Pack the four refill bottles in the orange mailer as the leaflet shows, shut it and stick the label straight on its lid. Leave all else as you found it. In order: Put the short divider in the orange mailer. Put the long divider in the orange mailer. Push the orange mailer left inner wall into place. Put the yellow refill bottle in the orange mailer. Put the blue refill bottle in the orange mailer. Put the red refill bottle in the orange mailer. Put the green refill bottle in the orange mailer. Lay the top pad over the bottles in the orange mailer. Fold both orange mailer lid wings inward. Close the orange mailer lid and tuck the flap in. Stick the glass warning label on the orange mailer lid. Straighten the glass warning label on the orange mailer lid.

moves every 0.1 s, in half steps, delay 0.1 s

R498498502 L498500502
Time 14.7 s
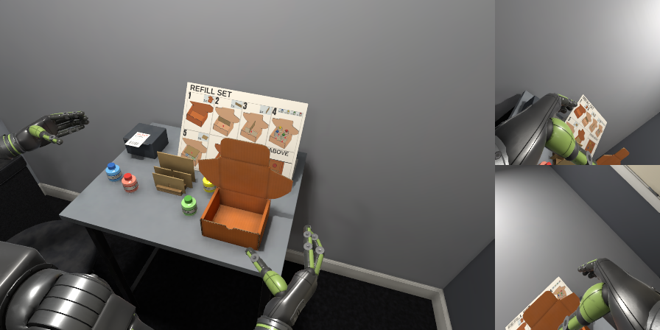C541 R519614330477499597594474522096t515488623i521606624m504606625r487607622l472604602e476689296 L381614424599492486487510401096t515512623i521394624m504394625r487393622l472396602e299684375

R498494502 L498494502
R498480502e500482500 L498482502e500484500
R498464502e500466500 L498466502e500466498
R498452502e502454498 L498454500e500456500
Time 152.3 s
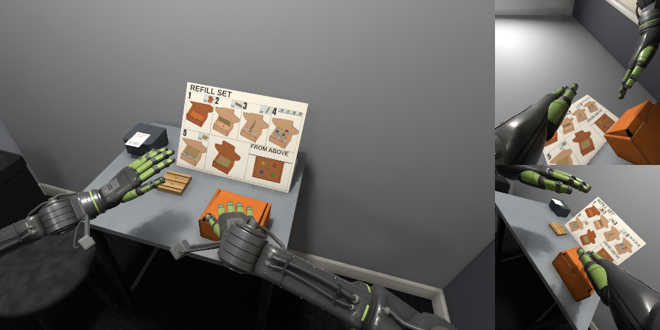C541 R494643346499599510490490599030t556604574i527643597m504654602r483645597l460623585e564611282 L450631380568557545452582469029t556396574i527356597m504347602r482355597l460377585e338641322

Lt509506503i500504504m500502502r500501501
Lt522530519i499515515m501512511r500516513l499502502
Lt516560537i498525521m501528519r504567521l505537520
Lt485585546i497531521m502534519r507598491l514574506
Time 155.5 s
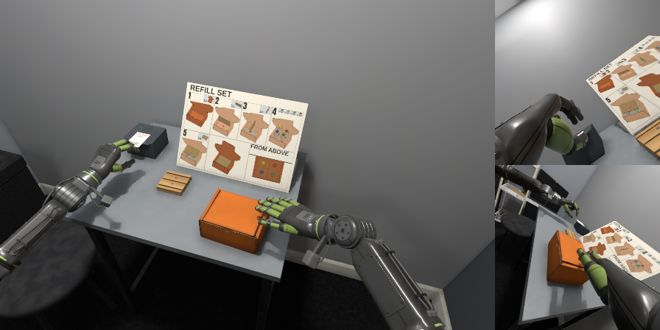C541 R531656362482597518434475570030t556604574i527643597m504654601r483645597l460623585e571616264 L411649436537550578478587455023t515472624i524434625m506434625r490460566l478461560e352656322

R546498520508474503500e485508538 L466512546502486498500
R527498510504484501500 L470512540502488498500
L473508537502488498500
L478508529502490500500
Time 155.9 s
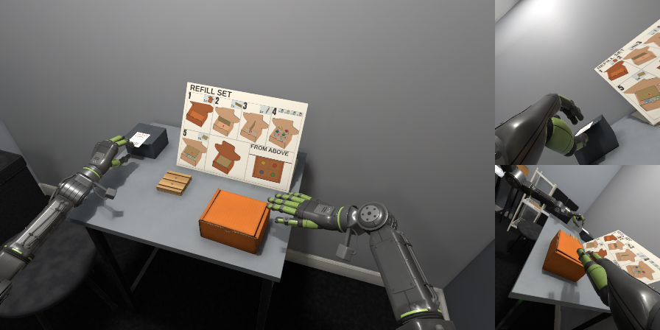C541 R539656366478596518424471558030t556604574i527643597m504654601r483645597l460623585e568618271 L404653446530548582484587454023t515472624i524434625m506434625r490460566l478461560e359657325

L483504522502492500500
R500498498500500500500 L488502513
hold
hold
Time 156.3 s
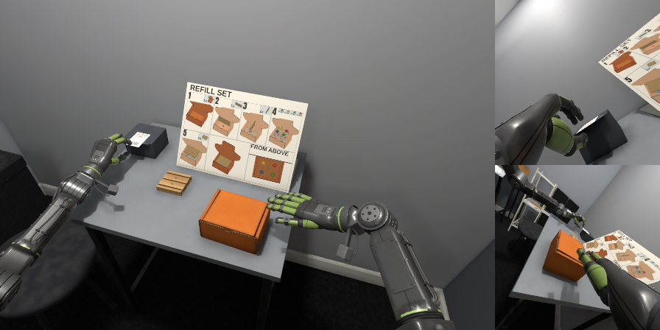C541 R539656366478596518423471558030t556604574i527643597m504654601r483645597l460623585e568618272 L401654451527548584486588454023t515472624i524434625m506434625r490460566l478461560e364657328

hold
L504504515504500499500
L508508531508500497500
L511508536
L510502530
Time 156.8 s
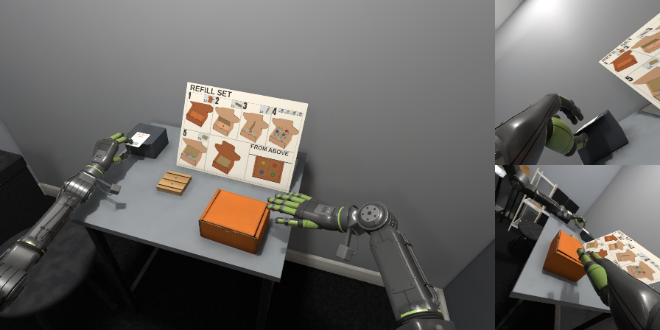C541 R539656366478596518423471558030t556604574i527643597m504654601r483645597l460623585e568618272 L402655454527545585487589457023t515472624i524434625m506434625r490460566l478461560e368656331

L506498517
R498496498
hold
Lt500495500i500504500m500505500
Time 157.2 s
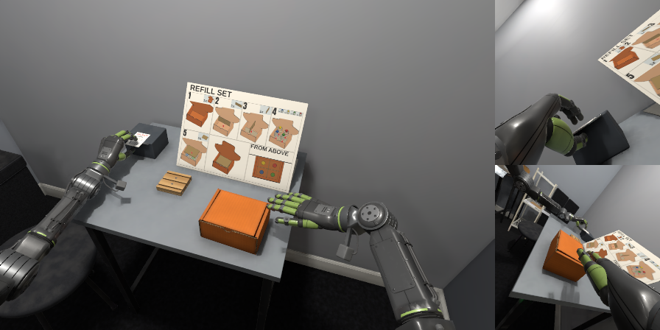C541 R539656366478596518423471558030t556604574i527643597m504654601r483645597l460623585e568618272 L404655459527544585487590458023t515472624i524434625m506434625r490460566l478461560e371653335

hold
Lt500495500m500505500
Lt500496500i500504500m500505500
Lt500496500i500504500m500505500
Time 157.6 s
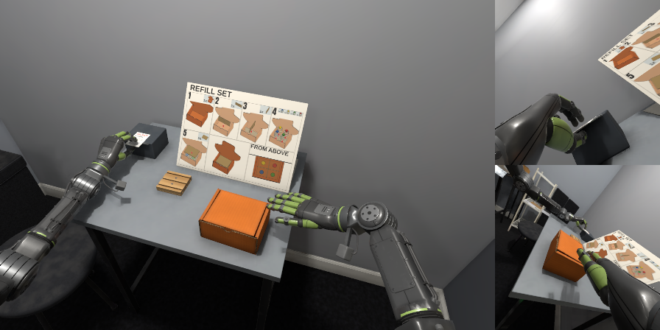C541 R539656366478596518423471558030t556604574i527643597m504654601r483645597l460623585e568618272 L404656459527544585487590458014t515468624i524438625m506439625r490460566l478461560e371653335

Lt500496500m500505500
Lt500496500i500504500m500505500
Lt500496500i500504500m500505500
Lt500496500i500504500m500505500
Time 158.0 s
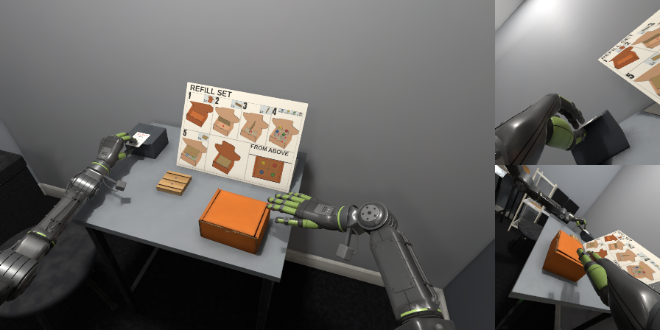C541 R539656366478596518423471558030t556604574i527643597m504654601r483645597l460623585e568618272 L404656459527544585487590458004t515463624i524443625m506445626r490460566l478461560e371653335

Lt500495500i500504500m500501499
Lt499500500i500504500m500500499
Lt500498499i500502500m500503499
Lt500494498i499501499m500506498r500500499l501500499
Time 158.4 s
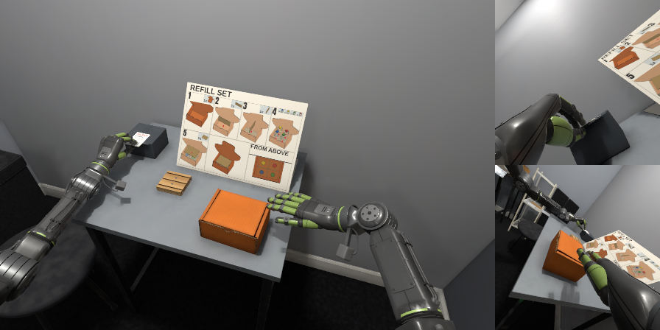C541 R539656366478596518423471558030t556604574i527643597m504654601r483645597l460623585e568618272 L404655459527544585487590458001t515462625i524446626m506446626r490460566l478461560e371653335

Lt501488496i499502498m500507497r500500497l501500497
Lt501486496i499504498m499507497
Lt501488496r500500497
Lm499508496r500500497l501499497
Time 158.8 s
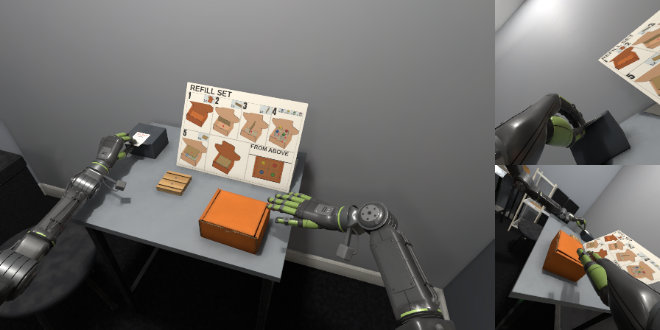C541 R539656366478596518423471558030t556604574i527643597m504654601r483645597l460623585e568618272 L404655459527544586487590458000t515459624i524446625m506446626r490460563l479461557e371653335

Lt501490496
Lr500500497
L498496498500500500500r500500497l500500498
L499484496l500500498
